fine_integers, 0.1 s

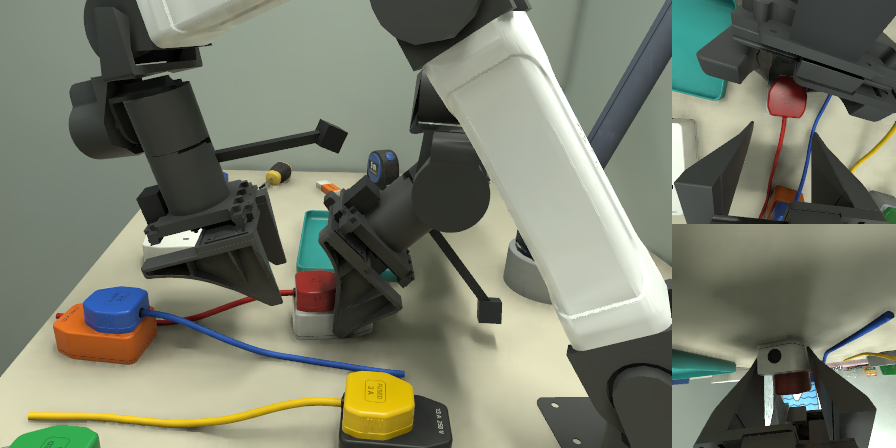R 251 89 16, 70 -9 -71, 7 100 -5, 57. L 322 94 62, -28 -3 -96, 0 100 -3, 75. Camera 291 553 307, -5 -92 -38, -100 4 4
25115,8863,1584,657,23629,-911,5682,32190,9386,6208,-38,-28526,387,7500

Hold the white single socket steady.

25103,8870,1583,668,23632,-905,5173,30320,9256,5596,-364,-28432,155,7500
